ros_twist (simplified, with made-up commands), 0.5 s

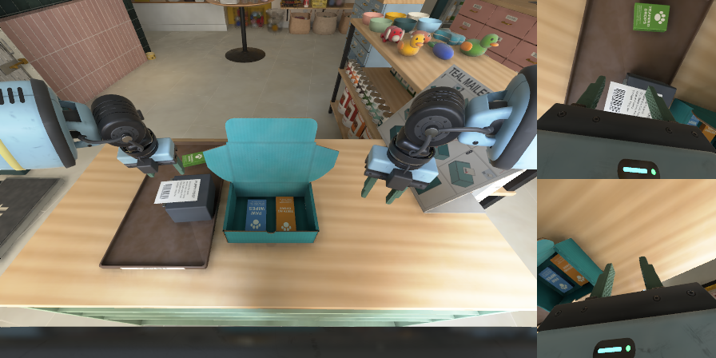R 468 -255 153, 0 0 -100, -33 -94 0, 44. L 570 285 123, 28 5 -96, 14 -99 -1, 71. Base. Head 0 50. Camera 196 0 539, 64 0 -77, 0 -100 0

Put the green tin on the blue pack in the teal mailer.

right_twist: {linear: {x: 0.000, y: 0.000, z: 0.000}, angular: {x: 0.00, y: 0.00, z: 0.00}}
right_gripper: {position: 0.044}
left_twist: {linear: {x: 0.235, y: -0.013, z: -0.007}, angular: {x: 0.01, y: -0.11, z: 0.24}}
left_gripper: {position: 0.071}
cmd_vel: {linear: {x: 0.000, y: 0.000}, angular: {z: 0.000}}
head: {pan: 0.00, tilt: 0.00}
